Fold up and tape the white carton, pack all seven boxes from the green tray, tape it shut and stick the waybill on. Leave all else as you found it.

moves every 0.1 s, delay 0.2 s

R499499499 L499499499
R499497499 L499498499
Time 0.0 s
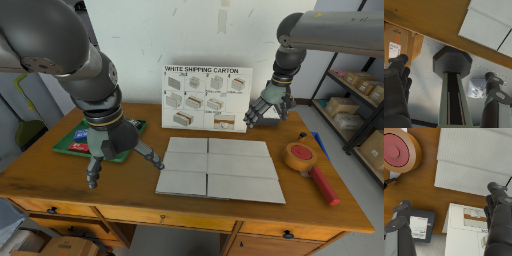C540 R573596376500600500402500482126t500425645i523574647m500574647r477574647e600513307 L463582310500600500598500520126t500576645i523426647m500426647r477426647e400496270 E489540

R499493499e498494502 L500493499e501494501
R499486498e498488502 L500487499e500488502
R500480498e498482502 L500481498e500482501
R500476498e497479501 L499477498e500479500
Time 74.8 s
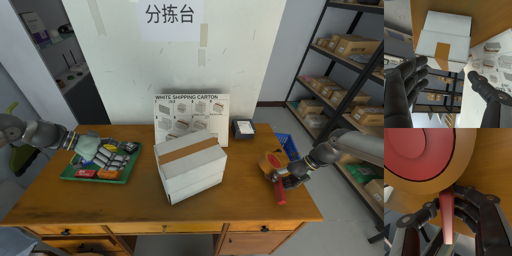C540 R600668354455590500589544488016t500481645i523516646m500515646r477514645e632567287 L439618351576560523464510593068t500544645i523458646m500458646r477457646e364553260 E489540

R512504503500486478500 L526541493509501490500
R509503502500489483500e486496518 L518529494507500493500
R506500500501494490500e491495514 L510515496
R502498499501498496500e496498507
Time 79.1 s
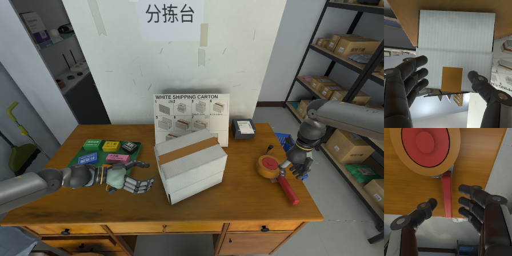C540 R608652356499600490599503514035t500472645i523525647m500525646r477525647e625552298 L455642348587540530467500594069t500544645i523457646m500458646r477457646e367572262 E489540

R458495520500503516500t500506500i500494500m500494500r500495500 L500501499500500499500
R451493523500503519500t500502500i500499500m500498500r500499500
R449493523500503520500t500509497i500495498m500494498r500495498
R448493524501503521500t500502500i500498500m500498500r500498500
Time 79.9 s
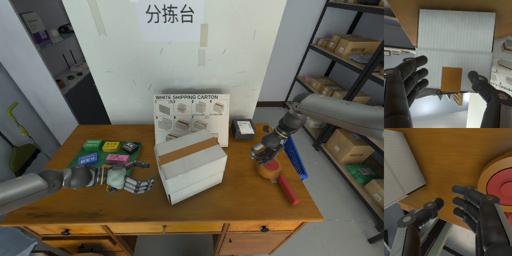C540 R573648374454588492588546508014t500484644i523516646m500516646r477515646e615556309 L455643348587539530467500594069t500544645i523457646m500458646r477457646e367573262 E489540

R454494521500503519500t500494503i500502501m500502501r500503501
R465495516500502515500t500501500i500499500m500499500r500499500
R476497510501501510500t500506498i500497499m500497499r500497499
R487498504501501505500t500497502i500501501m500502501r500501501
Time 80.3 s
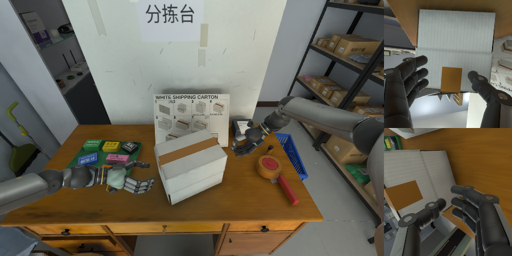C540 R551646384430571494571570505008t500488642i523514645m500513646r477514645e606564315 L456643348587539530467500594069t500544645i523457646m500458646r477457646e368573262 E489540

R496499500t500496502
hold
hold
R492500495 L506499504
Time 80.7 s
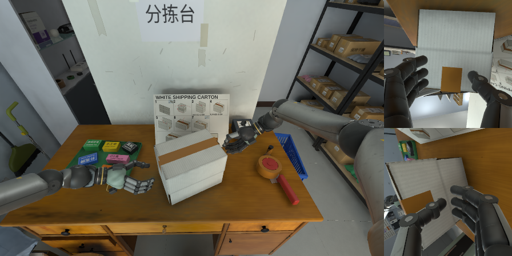C540 R544645388424565495564576504009t500487644i523514646m500514646r477514646e602567317 L456643348587539530467500594069t500544645i523457646m500458646r477457646e367573262 E489540

R484501491 L512498509500500501500
R483501490 L514498510
R485500492500501501500 L513499508
R487499493 L511500506
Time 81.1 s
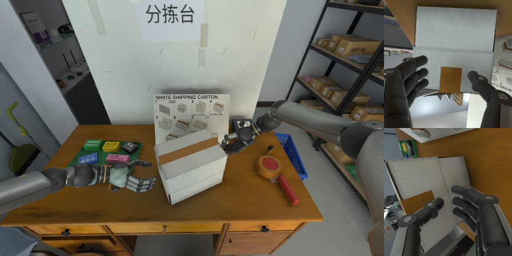C540 R541646386424565495564576504013t500484645i523515646m500515647r477515646e603568316 L458643350587540530467500594069t500544645i523457646m500458646r477457646e369574264 E489540

R489499493 L510499504
R493496495 L506496502498500499500
R495494495t500496502 L504493501496500498500r500502501
R496491497t500492503 L503489501493500496500r500503501
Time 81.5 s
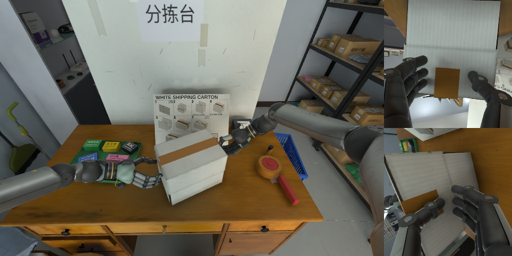C540 R536645384423564496564577503009t500488643i523515646m500515647r477515646e606569314 L463643353587540529468500595068t500544645i523457646m500458646r477455646e372575268 E489540

R496487497500499500500t500490504 L503486501490500495500r500504501
R497484497t500488504 L503485501486499492500t500501500
R497483497t500487505 L503484501482499489500r500505501
R496485497t500485505 L503487501478498487500
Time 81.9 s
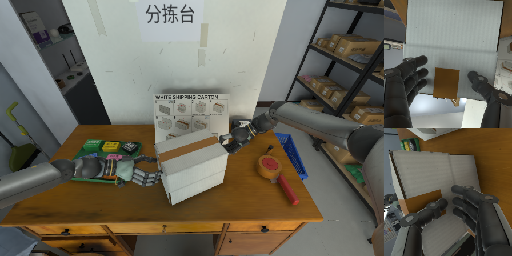C540 R536642383424564496564577503007t500491642i523515646m500515647r477515646e607567314 L463638353589538524468514594069t500544645i523457646m500458646r477455646e372574269 E489540

R496489496t500485505 L503491501475498485500r500505501
R497495495500500500500t500484505 L503497501473496482500r500505501
R497500496t500483505 L504502501471494480500r500505501
R496503496500500501500t500482505 L505506500470493480500
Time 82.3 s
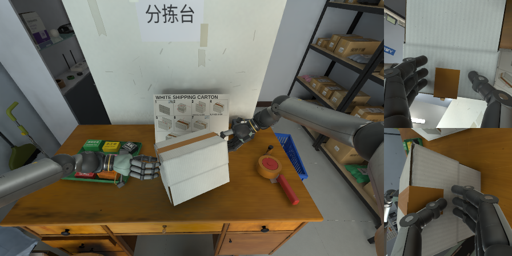C540 R536637383424564496564576503008t500489643i523515646m500515647r477515646e608565313 L463634354595527517472546584069t500545645i523457646m500458646r477455647e374578270 E489540

R496504495500500501500t500482505 L506507500469491481500r500505500
R497507495500501501500t500482505 L506509499469489482500
R496509495t500481505 L506511499469488483500t500498500e508531482
R496511494 L507512499468488485500
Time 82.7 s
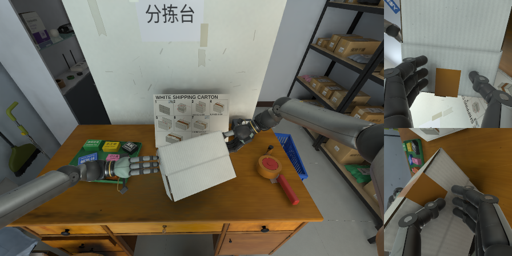C540 R537639383424565497565576502011t500487643i523515646m500515647r477515646e610566312 L463636354598507520483584552070t500546645i523457646m500458646r477457647e378592266 E489540

R496512495500501500500t500482505 L507511499467488486500t500497500
R496512495 L507511499467488486500t500496500
R496512495500501501500 L506511498468488485500
R496512494 L505510499468487486500r500499500
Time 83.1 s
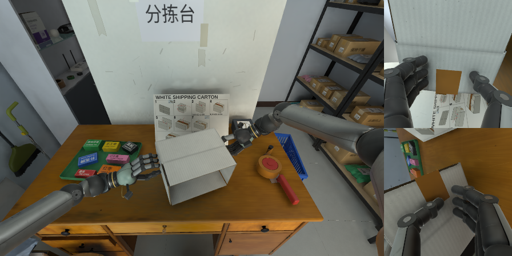C540 R538644382424565499565576501014t500484645i523515646m500515647r477515646e610569311 L464641354593499537499600506071t500547645i523457646m500458646r477458647e379603256 E489540

R496512494500500500500 L506510500467487487500t500496501i500501501r500497500
R495512494500500500500t500485503 L506508500466488489500
R495512495 L506508500465489490500
R494512495500500501500t500486503 L505507501466491491500i500502501e501501500
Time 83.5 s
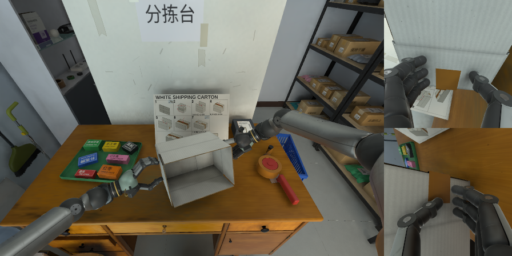C540 R539649381423564501564577499015t500482645i523515646m500515647r477515646e611571310 L464647354584504553521589460070t500546644i523456646m500458646r477460647e381611246 E489540

R494512495 L506508501466493491500r500499500e501498507
R494514495t500487503 L506510502468495491500
R494517495 L506513502471496492500i500503501
R493518495500499500500t500488503 L505513502474497493500
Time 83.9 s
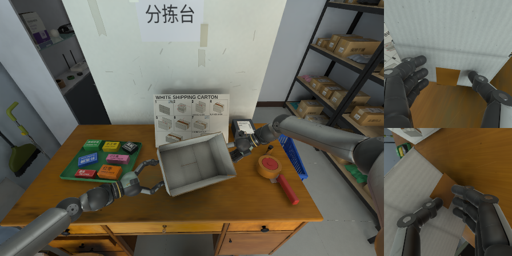C540 R539655381423564502564577498015t500482645i523515646m500515647r477515646e610574310 L464652354579523557538555425069t500545645i523456647m500458646r477458647e380610244 E489540

R493516495500500500500 L505512502478498494500i500503500
R494516495t500488503 L505513502483499494500i500504500
R494517496t500488503 L506514502486499495500
R493514496t500489503 L506511502490499497500
